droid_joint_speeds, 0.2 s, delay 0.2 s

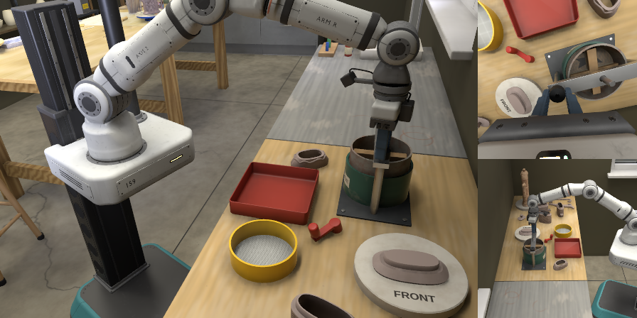R joints -23 49 60 0 71 -170, 695 269 176, 0 0 -100, -22 97 0, 31. Torso joints 481. Base. Camera 960 -452 594, -60 62 -51, 75 66 -6

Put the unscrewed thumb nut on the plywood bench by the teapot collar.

[-0.01, -0.06, -0.06, 0.00, 0.12, 0.48, 0.81, 0.000, 0.000, 0.000, 0.00]
